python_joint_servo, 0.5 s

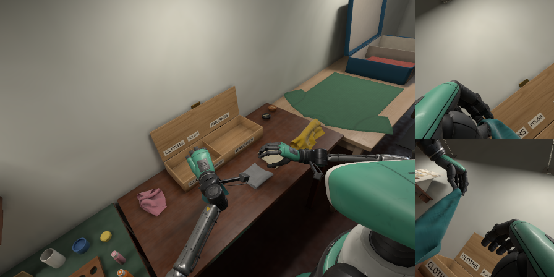R joints -4 70 -10 121 29 18 33, 496 -183 982, 64 58 -49, 36 34 87, 60, tips 15 10 124, 21 85 125, 4 85 125, -13 85 122, -28 87 109. L joints 95 56 -83 122 10 -48 81, 592 69 1128, 71 -26 -65, -61 21 -76, 0, tips 17 -45 121, 22 -58 125, 5 -57 124, -12 -54 122, -28 -55 109. Torso joints 236. Base. Camera 97 329 1692, 65 -40 -65, -62 -77 -15
right.servo_j([-0.064, 1.227, -0.175, 2.109, 0.500, 0.316, 0.573])
right.gripper.move(0.060)
right.move_thumb(0.015, 0.010, 0.124)
right.move_index(0.021, 0.085, 0.125)
right.move_middle(0.004, 0.085, 0.125)
right.move_ring(-0.013, 0.085, 0.122)
right.move_little(-0.028, 0.087, 0.109)
left.servo_j([1.660, 0.970, -1.453, 2.135, 0.176, -0.831, 1.416])
left.gripper.move(0.000)
left.move_thumb(0.017, -0.045, 0.121)
left.move_index(0.022, -0.058, 0.125)
left.move_middle(0.005, -0.057, 0.124)
left.move_ring(-0.012, -0.054, 0.122)
left.move_little(-0.028, -0.055, 0.109)
torso.move(0.236)
base.move(0.000, 0.000, 0.000)

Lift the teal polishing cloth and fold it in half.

right.move_little(-0.027, 0.087, 0.109)
left.servo_j([1.680, 0.971, -1.475, 2.135, 0.173, -0.829, 1.430])
left.move_thumb(0.017, -0.055, 0.117)
left.move_index(0.020, -0.047, 0.121)
left.move_middle(0.004, -0.055, 0.123)
left.move_little(-0.028, -0.056, 0.109)
